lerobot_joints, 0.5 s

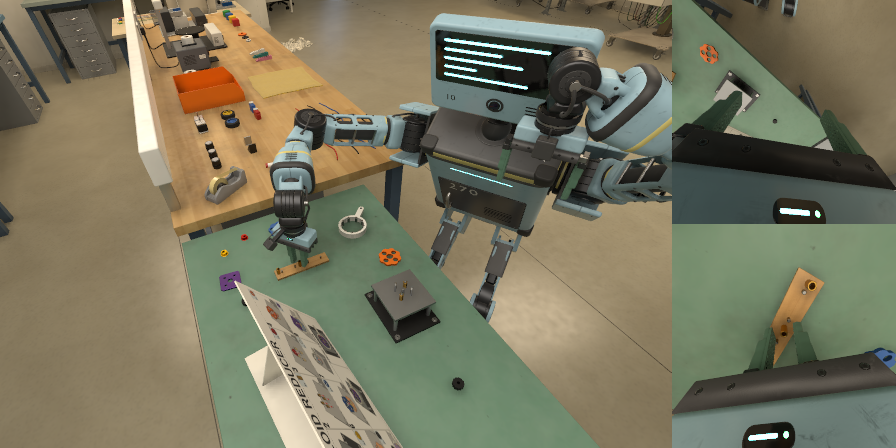R joints 139 50 -113 87 -79 81 25, 576 -348 33, 1 0 -100, 15 -99 0, 26. L joints 165 30 -81 94 133 -115 77, 378 137 363, 0 1 -100, 0 100 1, 110. Torso joints 337. Base. Camera 1067 167 809, -59 -45 -68, -57 82 -5
{"right_j1.pos": 139.5, "right_j2.pos": 50.3, "right_j3.pos": -112.7, "right_j4.pos": 86.6, "right_j5.pos": -78.6, "right_j6.pos": 81.3, "right_j7.pos": 24.6, "right_grip.pos": 24, "left_j1.pos": 164.8, "left_j2.pos": 30.5, "left_j3.pos": -81.0, "left_j4.pos": 94.4, "left_j5.pos": 132.8, "left_j6.pos": -114.5, "left_j7.pos": 76.6, "left_grip.pos": 100, "t1.pos": 336.8, "forward.pos": 0.0, "left.pos": 0.0, "turn_left.pos": 0.0}

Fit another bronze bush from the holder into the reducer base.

{"right_j1.pos": 139.5, "right_j2.pos": 50.3, "right_j3.pos": -112.6, "right_j4.pos": 86.7, "right_j5.pos": -78.6, "right_j6.pos": 81.4, "right_j7.pos": 24.6, "right_grip.pos": 0, "left_j1.pos": 164.8, "left_j2.pos": 30.5, "left_j3.pos": -81.0, "left_j4.pos": 94.5, "left_j5.pos": 132.8, "left_j6.pos": -114.5, "left_j7.pos": 76.6, "left_grip.pos": 100, "t1.pos": 336.8, "forward.pos": 0.0, "left.pos": 0.0, "turn_left.pos": 0.0}
